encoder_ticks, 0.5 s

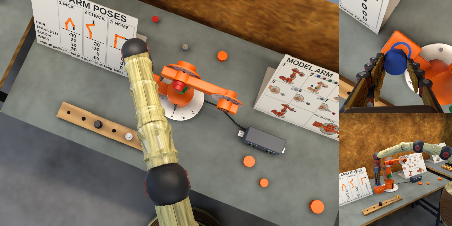R joints -35 60 10 44 0 66 -2, 700 477 136, 0 0 -100, 61 -79 0, 42. Torso joints 266. Base. Camera 405 253 1417, 16 6 -99, 36 -93 0
1645,2733,2157,2546,2048,2800,2022,42,266,0,0,2048

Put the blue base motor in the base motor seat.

1654,2750,2158,2535,2046,2788,2019,32,266,0,0,2048
